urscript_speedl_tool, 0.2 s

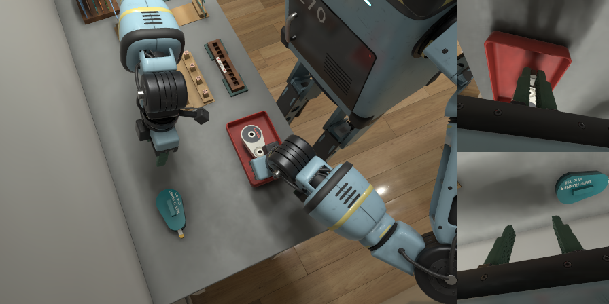R -163 719 319, -24 96 -11, 39 -1 -92, 58. L 98 805 314, -12 94 31, -93 -1 -36, 9. Base. Camera 856, 0 92 40, 100 0 0

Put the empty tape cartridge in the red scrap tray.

speedl(in_tool([0.000, -0.009, -0.006, 0.00, 0.00, 0.00]), a=5) # right
rq_move(121) # right
speedl(in_tool([-0.001, -0.026, 0.090, 0.00, 0.00, 0.00]), a=5) # left
rq_move(254) # left
set_base([0.000, 0.000, 0.00])
